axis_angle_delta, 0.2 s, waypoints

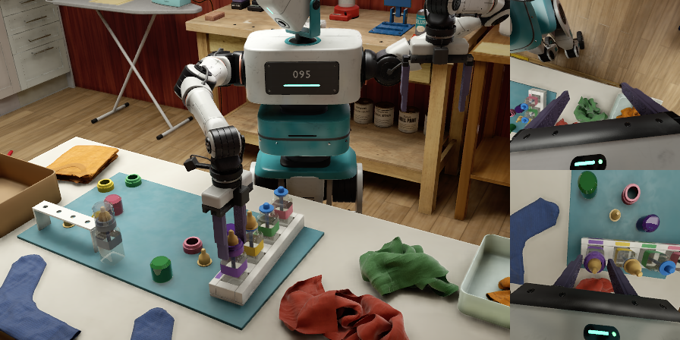R 631 -135 134, 0 0 -100, -91 42 0, 61. L 288 333 331, 0 0 -100, 0 100 0, 128. Base. Camera 1699 81 916, -87 -13 -48, -12 99 -5

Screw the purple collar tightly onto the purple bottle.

right position: 0.0 0.0 0.0; rotation: 0.00 0.00 1.00 25.5
left position: 0.0 0.0 0.0
base: 0.0 0.0 0.0
